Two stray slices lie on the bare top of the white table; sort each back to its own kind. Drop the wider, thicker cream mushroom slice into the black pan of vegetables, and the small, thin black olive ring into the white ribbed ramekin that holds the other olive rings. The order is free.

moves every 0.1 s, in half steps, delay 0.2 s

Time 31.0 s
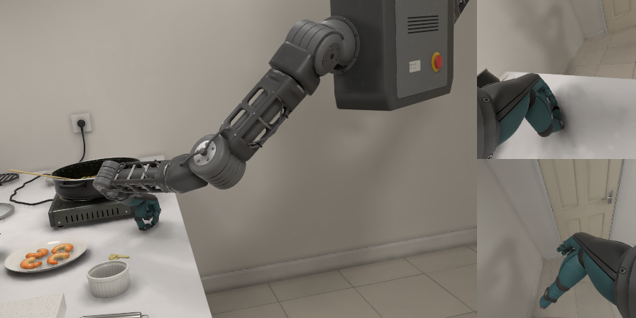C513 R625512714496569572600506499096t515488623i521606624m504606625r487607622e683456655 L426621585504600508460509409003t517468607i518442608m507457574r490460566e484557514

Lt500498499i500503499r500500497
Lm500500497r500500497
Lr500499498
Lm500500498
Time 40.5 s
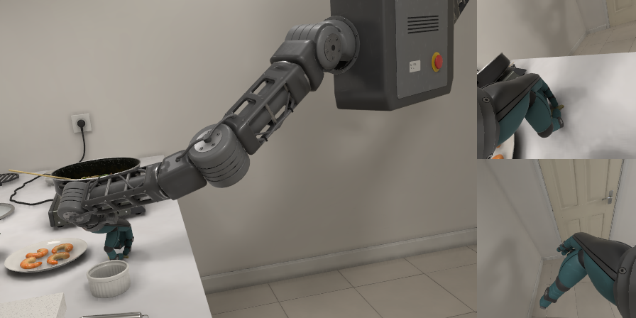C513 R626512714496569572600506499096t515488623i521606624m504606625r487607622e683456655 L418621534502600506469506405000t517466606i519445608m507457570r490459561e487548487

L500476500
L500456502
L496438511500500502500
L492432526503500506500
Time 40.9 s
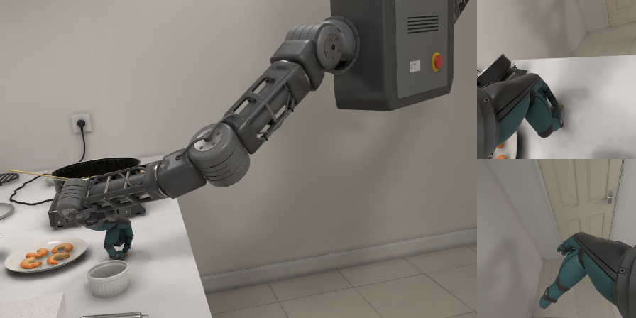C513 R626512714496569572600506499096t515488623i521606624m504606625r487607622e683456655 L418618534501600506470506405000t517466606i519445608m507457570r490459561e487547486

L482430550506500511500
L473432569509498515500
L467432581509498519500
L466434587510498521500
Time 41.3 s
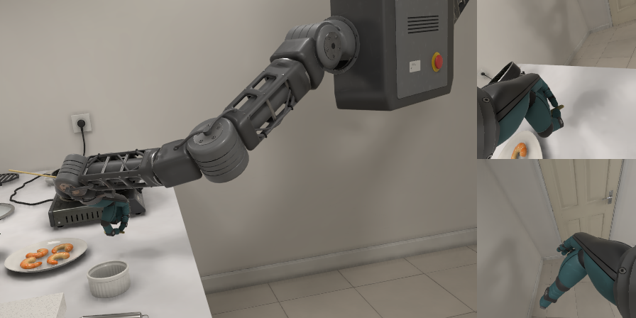C513 R626512714496569572600506499096t515488623i521606624m504606625r487607622e683456655 L415604541496600509469507405000t517466606i519445608m507457570r490459561e487544483

L467438589510498523500
L467440591512498522500
L469444593512498520500
L470450596512498520500
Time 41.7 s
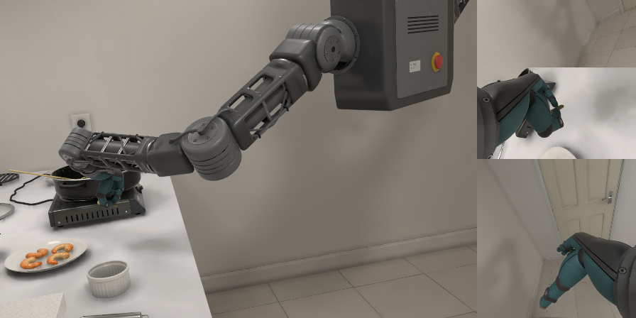C513 R625512714496569572600506499096t515488623i521606624m504606625r487607622e683456655 L407591559482597515470509405000t517466606i519445608m507457570r490459561e483544488

L473456602510498521500e478502548
L475462606509498519500
L478470607509496517500
L482476609511498516500
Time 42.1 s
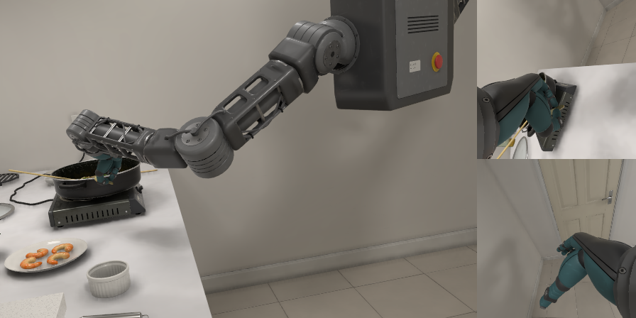C513 R626512714496569572600506499096t515488623i521606624m504606625r487607622e683456655 L401581579468592521469511406000t517466606i519445608m507457570r490459561e479545497

L484484610509498517500
L487488612509498517500
L487492614509498515500
L489496613507498515500
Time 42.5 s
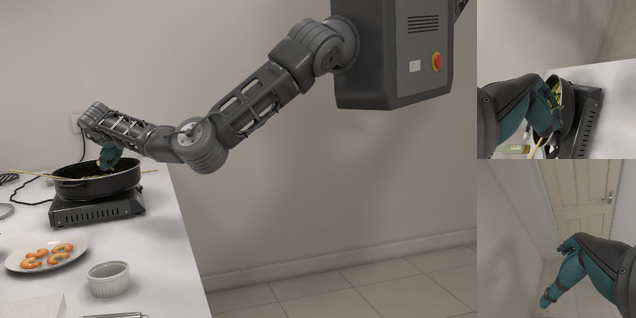C513 R626512714496569572600506499096t515488623i521606624m504606625r487607622e683455655 L397577602458587526469513406000t517466606i519445608m507457570r490459561e476546510

L489502612507498515500
L490510607506498513500
L490528595506500509500
L487544579503500508500
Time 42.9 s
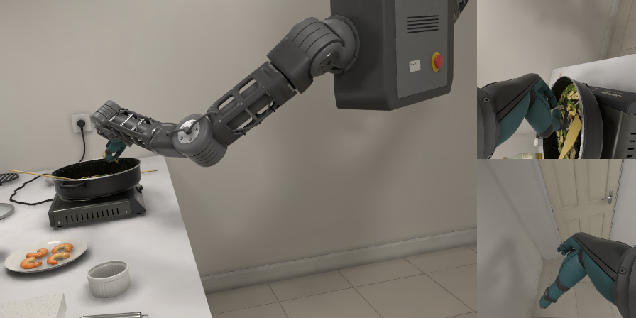C513 R625512714496569572600506499096t515488623i521606624m504606625r487607622e683455655 L394576625449581530469515406000t517466606i519445608m507457570r490459561e474547527

L487554557
L491552540502498502500
L495532519
L499512506
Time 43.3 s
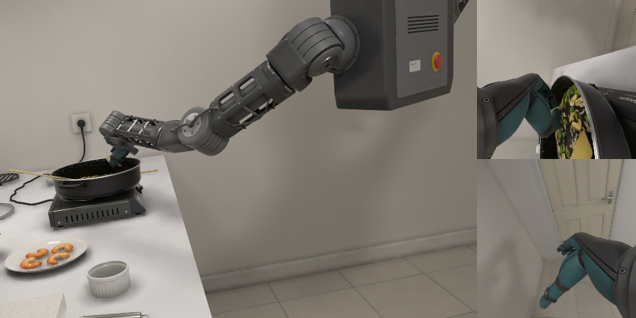C513 R626512714496569572600506499096t515488623i521606624m504606625r487607622e683455655 L392585640446578531468515407000t517466606i519445608m507457570r490459561e475545544

hold
hold
hold
Lt500499500i500501499
Lt500501500i500501500
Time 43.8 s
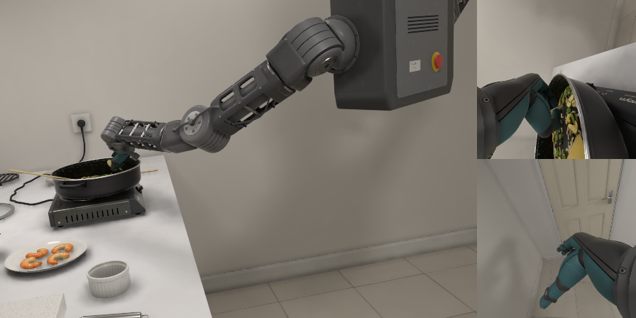C513 R626512714496569572600506499096t515488623i521606624m504606625r487607622e683455655 L392588641446578532469516406000t517466606i519445608m507457570r490459561e476544548

Lt500502500i500498500
Lt500505501i499495500
Lt500505500i499491500m500500501r500500501
Lt500502500m500500502r500500503
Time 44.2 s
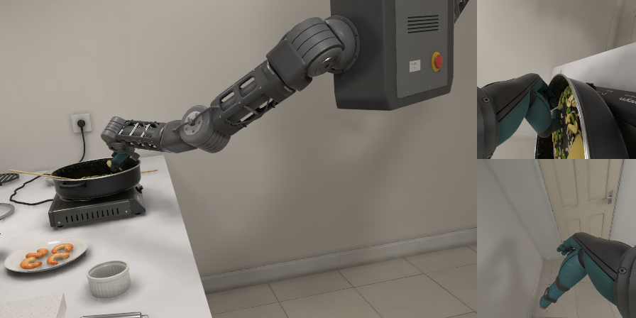C513 R626512714496569572600506499096t515488623i521606624m504606625r487607622e683455655 L392588641446578532469516406002t517467606i519444608m507457570r490459561e476544548

Lr500501503
Lm499500503r500501503
L504486497t499510500i498488499
L509462494t497516507i497478510r500500501
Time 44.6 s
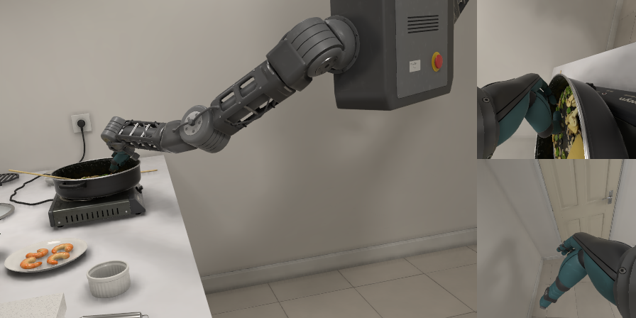C513 R625512714496569572600506499096t515488623i521606624m504606625r487607622e683455655 L392588641446578532469516406009t517470606i518436608m507457572r490459564e476544548

L518432485498500500500t498519515i497477516
L530410477t499516515i499486513
L545404466
L558410460500502500500
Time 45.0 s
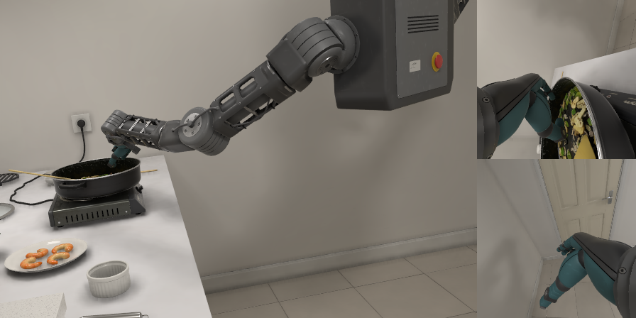C513 R626512714496569572600506499096t515488623i521606624m504606625r487607622e683455655 L394581640446578531469516406035t515485615i514415619m506457574r490460566e475545543

L558426458
L550442463t500501500
L534464474500500500500
L516484489
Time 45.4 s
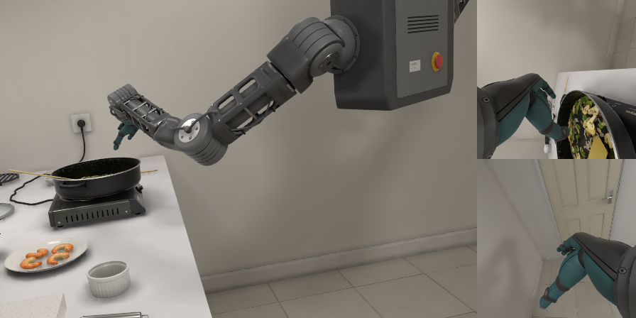C513 R626512714496569572600506499096t515488623i521606624m504606625r487607622e683455655 L403563632445578531468515406046t515495624i515411624m506457574r490460566e474547529

hold
hold
L500500500
hold
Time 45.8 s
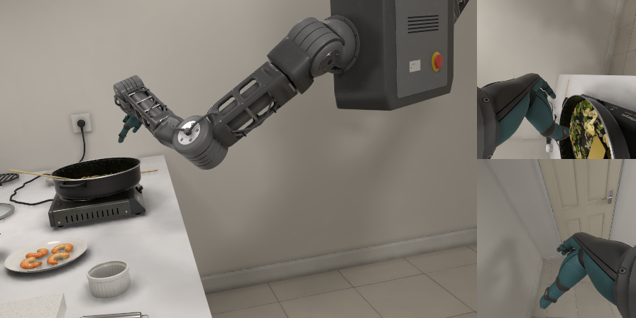C513 R626512714496569572600506499096t515488623i521606624m504606625r487607622e683455655 L408558629445578531468515406047t515496624i515411624m506457574r490460566e475547524

hold
hold
hold
hold
